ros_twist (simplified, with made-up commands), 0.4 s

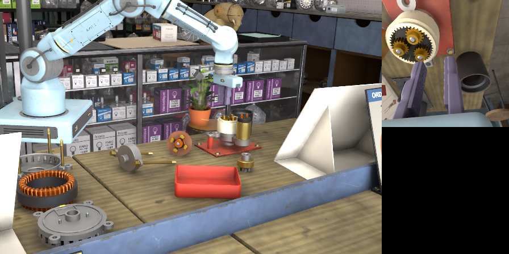R 682 -49 156, 0 0 -100, -63 78 0, 24. Base. Camera 615 -1600 527, -2 96 -29, 100 3 3

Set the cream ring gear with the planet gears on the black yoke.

twist: {linear: {x: -0.008, y: -0.026, z: -0.037}, angular: {x: 0.00, y: -0.01, z: -0.14}}
gripper: {position: 0.024}
cmd_vel: {linear: {x: 0.000, y: 0.000}, angular: {z: 0.000}}
